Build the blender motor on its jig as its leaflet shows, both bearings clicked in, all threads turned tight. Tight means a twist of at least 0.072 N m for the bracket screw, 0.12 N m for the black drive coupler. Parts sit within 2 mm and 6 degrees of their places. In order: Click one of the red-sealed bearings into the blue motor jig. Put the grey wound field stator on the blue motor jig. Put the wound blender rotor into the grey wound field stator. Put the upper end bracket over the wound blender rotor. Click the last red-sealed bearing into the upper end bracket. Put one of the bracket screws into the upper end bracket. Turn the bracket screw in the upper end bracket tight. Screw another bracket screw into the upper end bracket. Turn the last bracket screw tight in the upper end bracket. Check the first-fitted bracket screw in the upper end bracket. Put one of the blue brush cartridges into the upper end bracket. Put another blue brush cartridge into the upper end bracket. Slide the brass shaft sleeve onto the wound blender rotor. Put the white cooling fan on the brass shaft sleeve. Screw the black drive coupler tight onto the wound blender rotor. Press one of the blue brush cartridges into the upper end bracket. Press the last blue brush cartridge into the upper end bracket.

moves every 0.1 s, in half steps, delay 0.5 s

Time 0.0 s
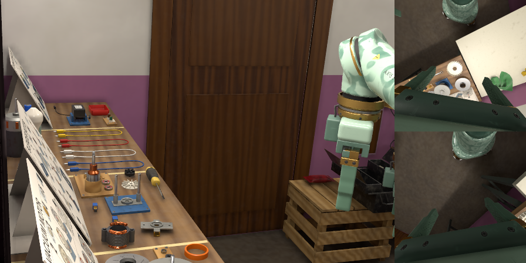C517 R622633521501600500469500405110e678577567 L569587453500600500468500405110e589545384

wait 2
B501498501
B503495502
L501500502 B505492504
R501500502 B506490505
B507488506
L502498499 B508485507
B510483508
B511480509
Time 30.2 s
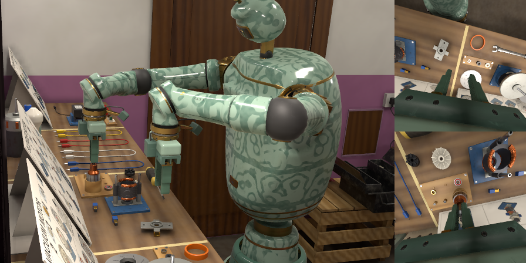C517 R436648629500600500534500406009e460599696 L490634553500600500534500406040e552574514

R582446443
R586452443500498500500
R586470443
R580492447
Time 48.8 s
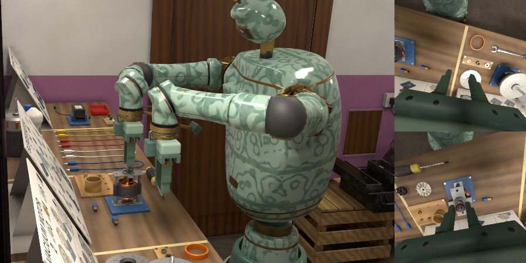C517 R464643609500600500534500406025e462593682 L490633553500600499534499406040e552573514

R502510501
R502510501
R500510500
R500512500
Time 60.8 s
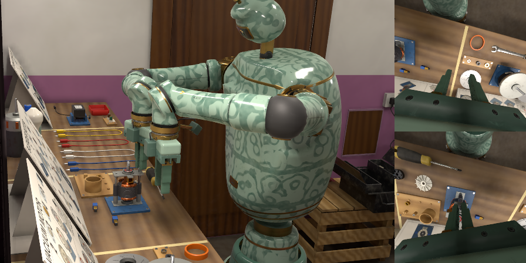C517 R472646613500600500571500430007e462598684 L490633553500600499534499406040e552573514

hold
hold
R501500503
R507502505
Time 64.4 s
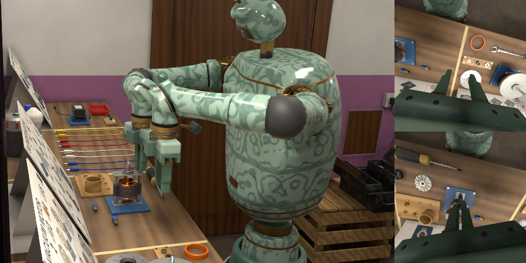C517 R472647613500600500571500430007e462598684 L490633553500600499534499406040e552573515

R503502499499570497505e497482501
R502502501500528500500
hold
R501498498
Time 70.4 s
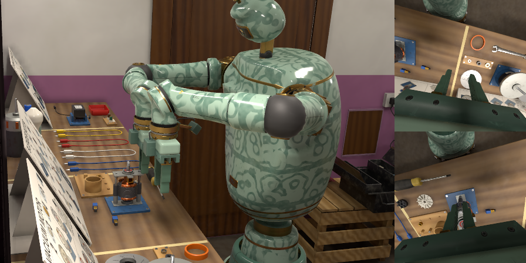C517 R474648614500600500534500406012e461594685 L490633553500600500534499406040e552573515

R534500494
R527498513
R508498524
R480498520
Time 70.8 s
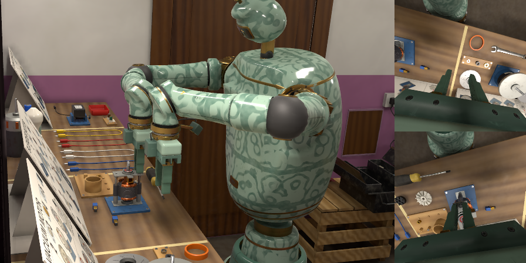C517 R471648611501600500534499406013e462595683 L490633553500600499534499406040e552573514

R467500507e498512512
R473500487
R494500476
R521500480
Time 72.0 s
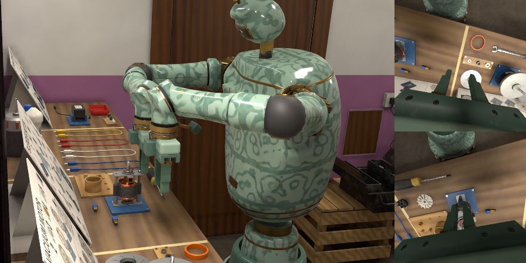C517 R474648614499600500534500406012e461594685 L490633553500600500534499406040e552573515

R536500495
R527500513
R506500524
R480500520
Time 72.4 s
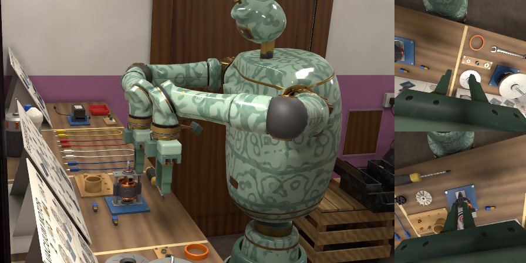C517 R471648611500600500534500406013e461595683 L490633553500600499534499406040e552573514

R467498507
R475498488
R496500477
R522500481
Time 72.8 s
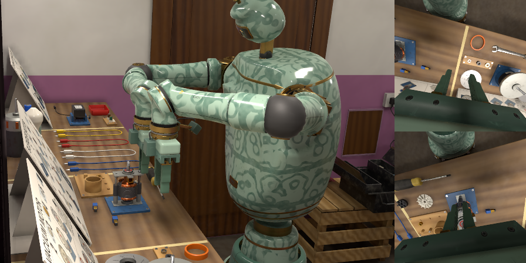C517 R474648614499600500534501406012e461594685 L490633553500600500534499406040e552573515

R534498494
R527498513
R506498524e495510530
R480498520
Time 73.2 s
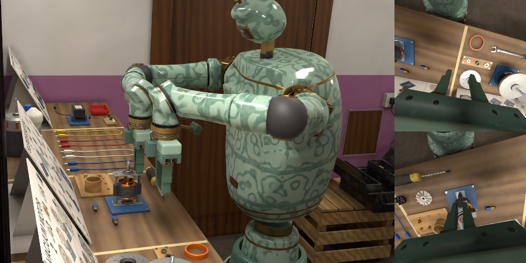C517 R471648611500600500534500406013e461594683 L490633553500600499534499406040e552573514

R467500509
R472500496
R480502486
R497502490
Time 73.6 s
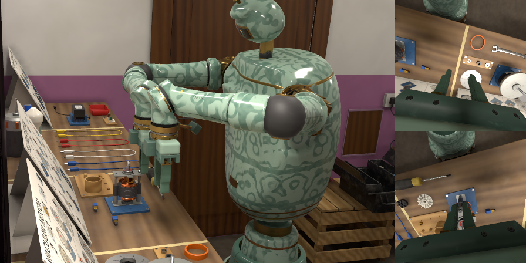C517 R474648614499600500534500406012e461594685 L490633553500600500534499406040e552573515

hold
R503498499
hold
hold
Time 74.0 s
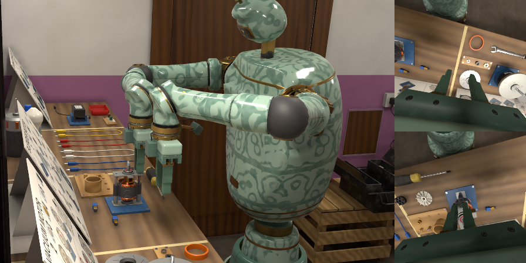C517 R470648612501600499534499406012e461595684 L490634553500600500534499406040e552573514

hold
R502496501
R502474501
R499448504500496500500
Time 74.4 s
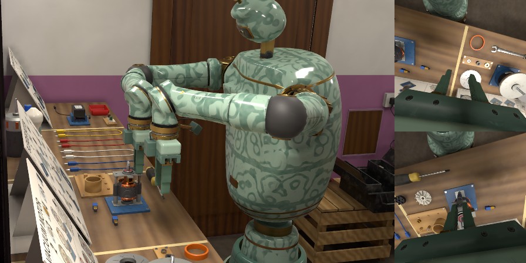C517 R470648612500600500534500406012e461595684 L490633553500600499534499406040e552573515

R482438514500482500500
R461450528500464500504
R437488542500444500500e493526542
R421528555500430500500e496562550
R414554562503424499500e502576552
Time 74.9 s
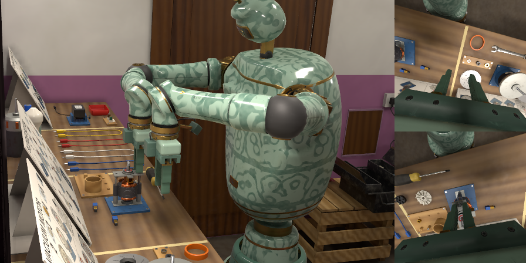C517 R470645612500600500534500406012e461591684 L490633553500600499534499406040e552573515

R414558562502422501504e506574545
R415562560501422503500
R416562558499424502500
R418560557499426502500
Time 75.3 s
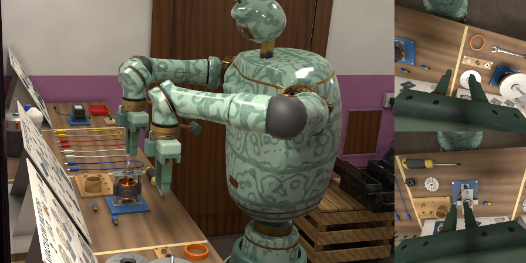C517 R461638618500600499561500421016e460594692 L490633553500600500534499406040e552573514

R426558553501434503500
R449552538501454503500
R473544520501474503500
R489526506
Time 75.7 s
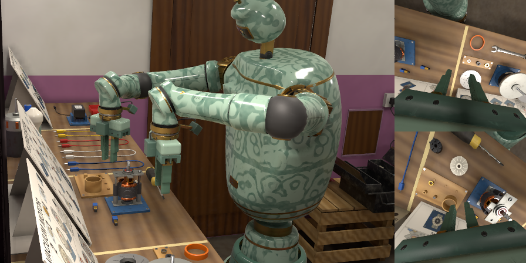C517 R443650631501600500594499466020e462609700 L490633553500600499534499406040e552573514

R497510501499496502500
hold
hold
hold
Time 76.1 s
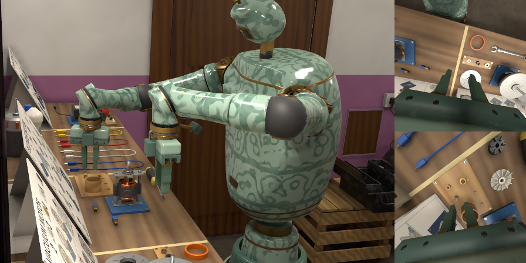C517 R430662640501600500600499506020e465617703 L490633553500600499534499406040e552573514

hold
R501498498
hold
hold
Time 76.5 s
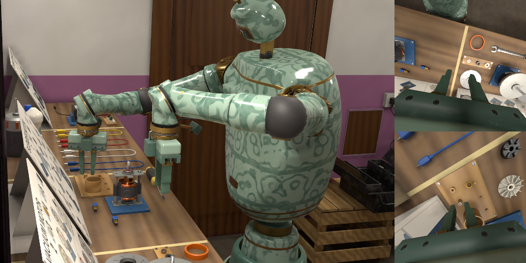C517 R429664641500600500600500509020e465618703 L490633553500600499534499406040e552573514

hold
R502514501
R501526503
R501520503500502500500
R502506501500502500480
hold
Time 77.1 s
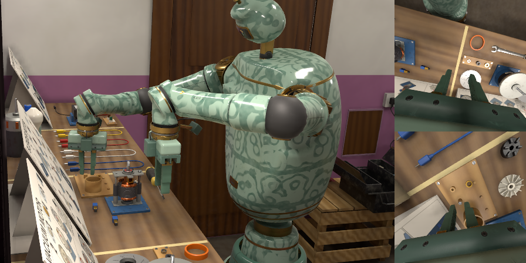C517 R429664641500600500600500509020e465618702 L490633553500600499534499406040e552573514

hold
hold
R500496500
R500472500
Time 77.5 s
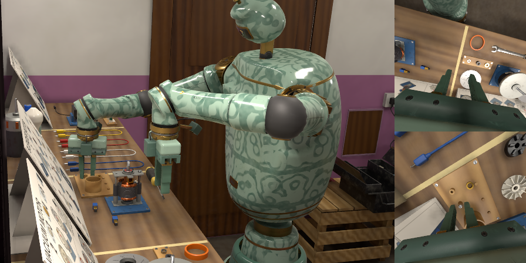C517 R429668641500600500600500508012e466620702 L490633553500600499534499406040e552573514

R506448496500504500500
R523434474500520500500
R541434449500536500500
R555438429500550500500e487454455
R562444421501556498500e491454445
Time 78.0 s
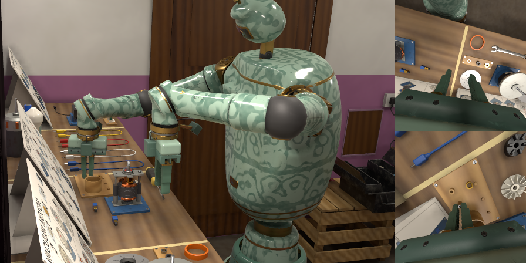C517 R429666641500600500600500508007e466619702 L490633553500600499534499406040e552573514

R566446418499558497500
R566450418498560499500
R563456419500560500500
R558468426500556500500
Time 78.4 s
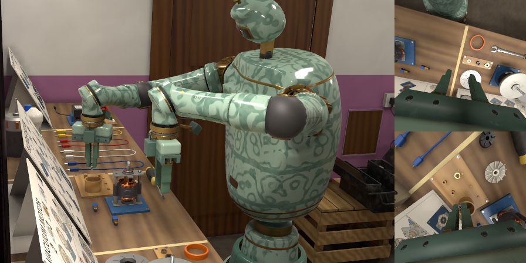C517 R436653632499600500599501485007e463610698 L490633553500600499534499406040e552573514

R544492446498540499500
R527512469498522499500
R509514486498510499500
hold
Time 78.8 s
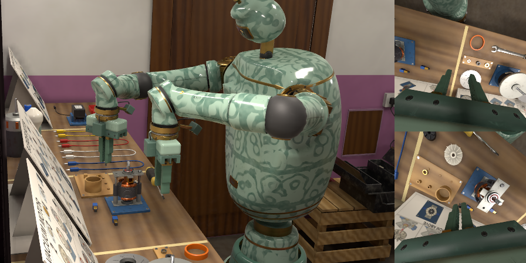C517 R449643614500600501583501445007e462599684 L490633553500600499534499406040e552573515

hold
hold
hold
hold
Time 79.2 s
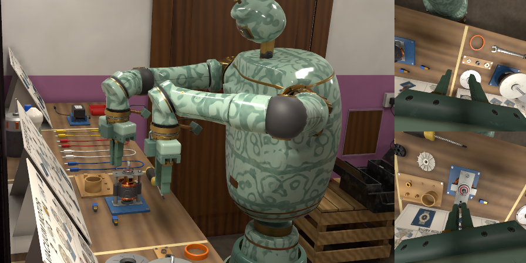C517 R456643606500600500571500429007e463596677 L490633553500600499534499406040e552573515

R501502503
R501506503
R499510502
R499510502501500498500
R500510500e503514499
R502510501500500500500
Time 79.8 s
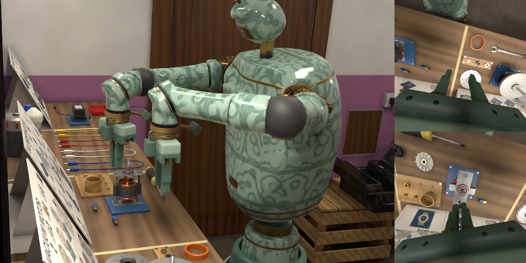C517 R456643606500600500570500429007e463597678 L490633553500600499534499406040e552573514

R500510500
R499508502
R499510502
R500500500
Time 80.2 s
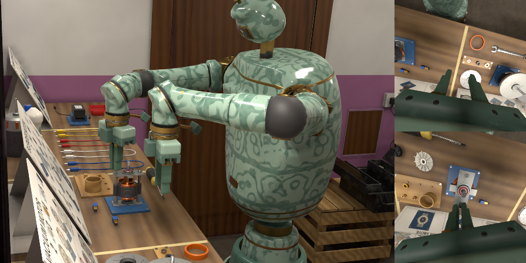C517 R455645606501600500570500429007e463598677 L490633553500600499534499406040e552573514

hold
hold
hold
hold
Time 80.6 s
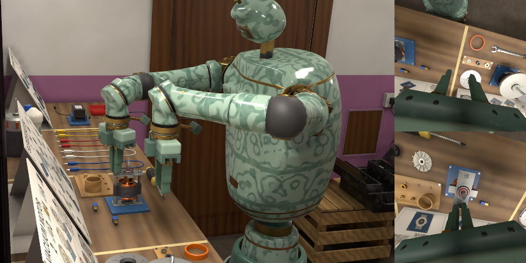C517 R456647606500600500571500429007e464600678 L490633553500600499534499406040e552573514

hold
R499498502500548500500
R499498502499588502510
R499498502499570502505
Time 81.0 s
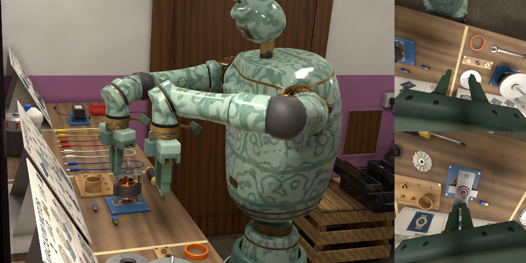C517 R456647606500600500570500429007e463600678 L490633553500600499534499406040e552573515

R499498504500528500500
R496502509
R492504514
R486504514
R480504512
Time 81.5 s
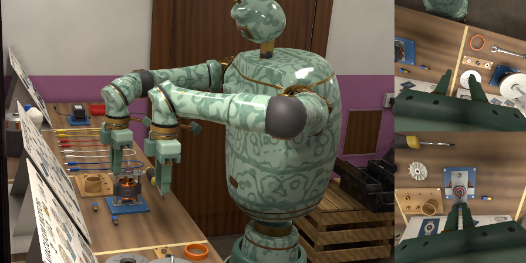C517 R455647606500600500539500408016e463596678 L490633553500600499534499406040e552573514

R487502495
R500502478
R520502482
R534500494
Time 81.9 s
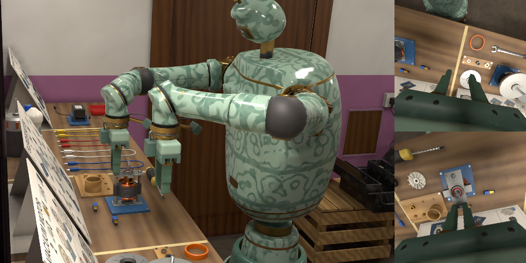C517 R455647607500600499534499406014e462596680 L490633553500600500534500406040e552573514

R527498514e495506519
R507496526
R479498522
R465500508
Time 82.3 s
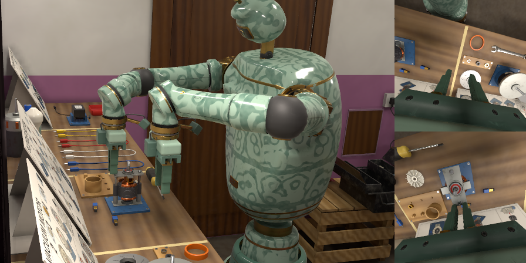C517 R454648605500600501534501406014e463596676 L490633553500600499534499406040e551573515

R474500490
R496500477
R522498483
R536498495
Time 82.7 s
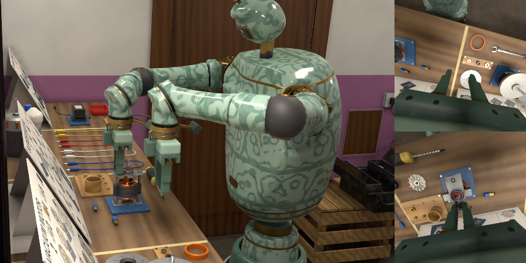C517 R457648608500600500534500406014e462597680 L490633553500600500534500406040e552573514

R527498514
R505498526
R479498522
R467500509
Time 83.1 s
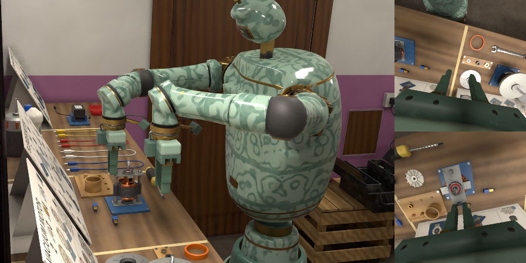C517 R453648605500600500534500406014e463596676 L490633553500600499534499406040e551573515

R476500491
R496500477
R520500482
R534500494
